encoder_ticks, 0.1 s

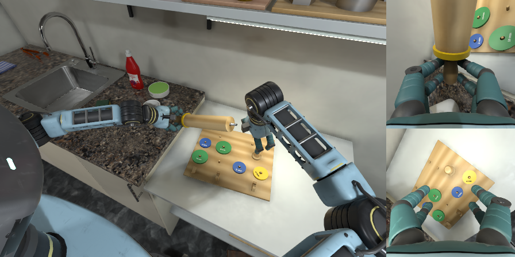R joints 84 49 -74 99 -108 94 11, 553 -238 198, 29 -8 -95, -78 -60 -18, 74, tips 19 -45 131, 19 45 131, -19 45 131, -19 -45 131. L joints 69 46 -77 111 -136 50 -107, 583 64 160, 66 -41 -62, -72 -15 -67, 17, tips 18 17 131, 19 -16 130, -19 -20 131, -19 19 131. Torso joints 733. Base. Camera 92 -195 705, 63 26 -74, 35 -94 -3
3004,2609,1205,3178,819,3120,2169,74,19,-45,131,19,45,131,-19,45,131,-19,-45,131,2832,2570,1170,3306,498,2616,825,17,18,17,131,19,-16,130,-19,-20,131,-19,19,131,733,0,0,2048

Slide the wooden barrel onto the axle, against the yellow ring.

2958,2632,1186,3090,885,3095,1912,75,19,-46,131,19,46,131,-19,45,131,-19,-45,131,2792,2586,1172,3328,513,2573,851,2,19,-12,115,20,26,99,-19,27,95,-18,-26,99,734,0,0,2048
